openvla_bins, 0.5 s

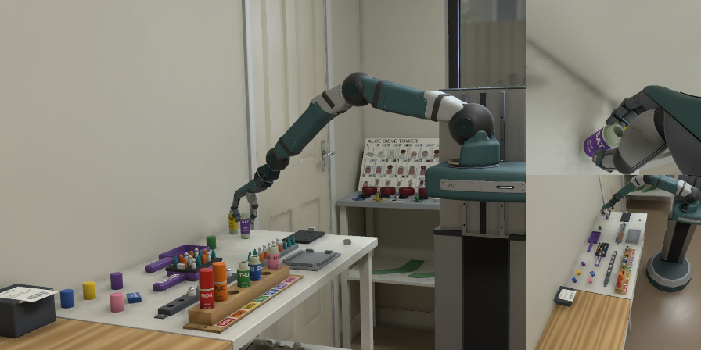R -58 143 2302, -2 99 16, -81 -11 57, 38, tips 15 20 124, 21 73 125, 4 73 125. Base. Camera 487, -4 -99 -12

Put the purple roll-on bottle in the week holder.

128 132 128 128 128 128 73 128 132 128 128 120 128 128 120 128 128 128 128
